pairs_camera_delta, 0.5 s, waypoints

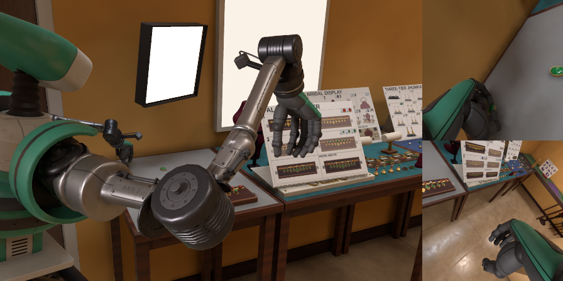R 157 20 792, -15 97 18, 69 -3 72, 36, tips 15 21 124, 21 72 125, 4 72 125, -12 73 122, -27 75 109. L -348 102 1570, 0 92 38, -13 38 -92, 5, tips 18 -32 106, 18 -60 108, 6 -43 69, -10 -40 61, -21 -40 55. Base. Camera 600, 2 -95 -31

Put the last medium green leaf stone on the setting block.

R: position x=+0 y=+0 z=+0 grip=-1 thumb thumb_x=+0 thumb_y=+0 thumb_z=+0 index index_x=+0 index_y=+1 index_z=+0 little little_x=+0 little_y=+0 little_z=+0 | L: position x=+17 y=+9 z=-21 rotation rx=-0.3 ry=-1.6 rz=-0.2 grip=-2 thumb thumb_x=+0 thumb_y=-1 thumb_z=-1 index index_x=+1 index_y=+4 index_z=-2 middle middle_x=+0 middle_y=-1 middle_z=-1 ring ring_x=+0 ring_y=+0 ring_z=-1 little little_x=+0 little_y=+0 little_z=+0 | base forward=+0 left=+0 turn_left=+0.0
